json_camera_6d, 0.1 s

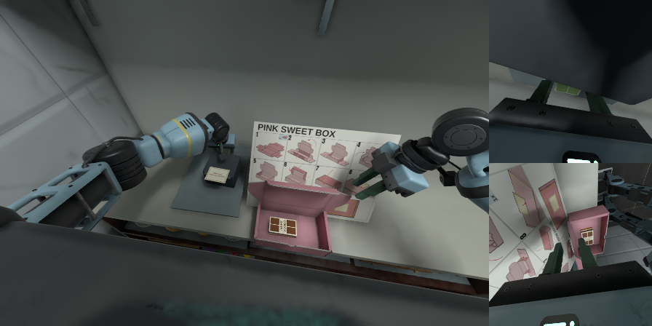R 301 67 448, -33 58 74, -17 74 -65, 30. L -91 -59 790, 3 33 94, -100 -4 5, 59. Base. Head 9 49. Camera 1419, 0 -66 -75
{"right": {"position": [0.301, 0.067, 0.448], "rotation": [0.928, 0.340, 0.151, -0.165, 0.740, -0.652], "gripper": 0.030}, "left": {"position": [-0.091, -0.059, 0.790], "rotation": [-0.057, 0.943, -0.327, -0.998, -0.044, 0.047], "gripper": 0.059}, "base": [0.000, 0.000, 0.000], "head": [0.151, 0.850]}

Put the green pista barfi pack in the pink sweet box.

{"right": {"position": [0.301, 0.067, 0.448], "rotation": [0.928, 0.341, 0.148, -0.167, 0.739, -0.652], "gripper": 0.030}, "left": {"position": [-0.091, -0.059, 0.790], "rotation": [-0.057, 0.944, -0.326, -0.998, -0.044, 0.047], "gripper": 0.056}, "base": [0.000, 0.000, 0.000], "head": [0.151, 0.850]}
